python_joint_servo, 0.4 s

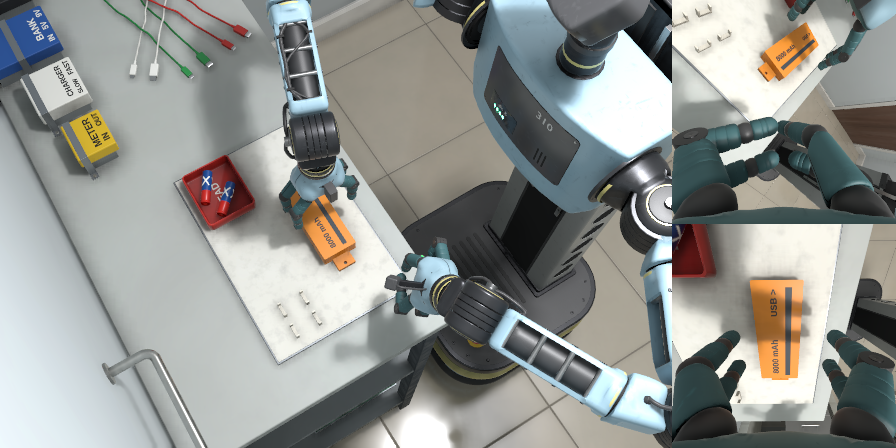R joints 105 43 -108 115 97 -78 -110, 415 -128 82, 0 1 -100, -100 0 0, 90, tips 19 -54 131, 19 53 131, -19 53 131, -19 -53 131. L joints 81 66 -84 131 -74 55 -71, 365 69 131, 0 -66 -75, -62 -59 51, 0, tips 1 -1 132, 19 -13 106, -19 -12 106, -19 12 105. Torso joints 646. Base. Camera 683 388 1340, -20 -34 -92, -85 52 -1
right.servo_j([1.832, 0.746, -1.891, 2.010, 1.691, -1.353, -1.918])
right.gripper.move(0.090)
right.move_thumb(0.019, -0.054, 0.131)
right.move_index(0.019, 0.053, 0.131)
right.move_middle(-0.019, 0.053, 0.131)
right.move_ring(-0.019, -0.053, 0.131)
left.servo_j([1.415, 1.151, -1.464, 2.278, -1.286, 0.952, -1.234])
left.gripper.move(0.000)
left.move_thumb(0.001, -0.001, 0.132)
left.move_index(0.019, -0.013, 0.106)
left.move_middle(-0.019, -0.012, 0.106)
left.move_ring(-0.019, 0.012, 0.105)
torso.move(0.646)
base.move(0.000, 0.000, 0.000)

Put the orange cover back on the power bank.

right.servo_j([1.978, 0.862, -1.838, 2.168, 1.809, -1.468, -1.874])
right.move_thumb(0.019, -0.053, 0.131)
right.move_index(0.019, 0.054, 0.131)
right.move_middle(-0.019, 0.054, 0.131)
left.servo_j([1.417, 1.163, -1.455, 2.276, -1.264, 0.966, -1.250])
left.move_middle(-0.019, -0.012, 0.105)
left.move_ring(-0.019, 0.013, 0.106)
